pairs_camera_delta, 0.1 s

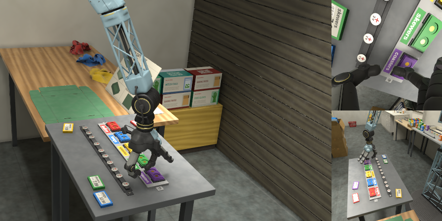R -84 221 1504, -7 91 42, 63 -29 72, 28, tips 0 -27 158, 30 123 158, 0 24 160, -30 123 158. Camera 846, 10 -91 -39

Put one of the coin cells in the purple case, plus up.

position x=-21 y=+4 z=-17 rotation rx=+0.8 ry=-8.9 rz=-3.3 grip=-2 thumb thumb_x=+0 thumb_y=+0 thumb_z=-1 index index_x=+0 index_y=-2 index_z=+2 middle middle_x=+0 middle_y=-3 middle_z=-1 ring ring_x=+0 ring_y=-2 ring_z=+2
